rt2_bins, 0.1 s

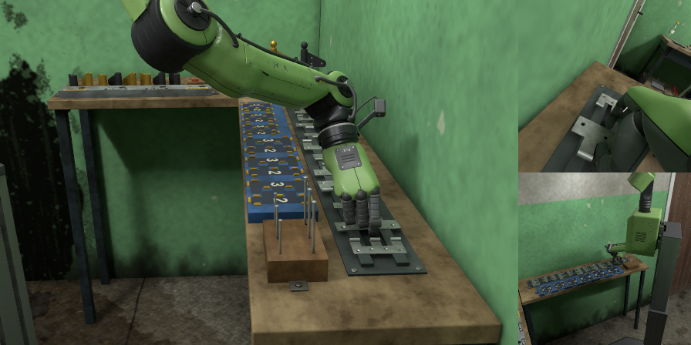R 305 -556 6, 14 -14 -98, -70 -71 0, 12, tips 17 27 107, 17 65 108, 6 44 68, -10 40 60. Base. Camera -377 -930 406, 70 62 -37, 66 -75 0

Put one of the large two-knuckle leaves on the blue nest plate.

0 128 128 131 125 126 128 255 128 128 128 128 128 128 128 128 127 128 128 128 128 128 128
